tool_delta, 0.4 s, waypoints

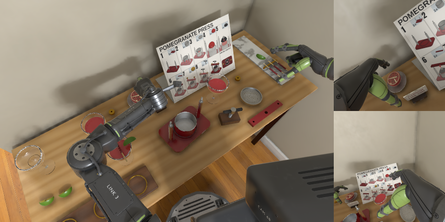R 371 547 496, -75 65 14, 2 -19 98, 96, tips 15 -12 123, 23 106 124, 6 106 125, -10 40 66, -22 39 60. L -97 766 538, -4 97 25, 51 23 -83, 96, tips 15 12 123, 24 -106 124, 6 -107 125, -10 -40 66, -22 -39 59. Base. Camera 915, -2 87 50, 100 2 0

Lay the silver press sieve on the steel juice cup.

R505500503501504502500t500500500i499500500m500500500r500500500l500500500 L463424578486489494500t501500500m500500500r500500499l500500500 B500500500
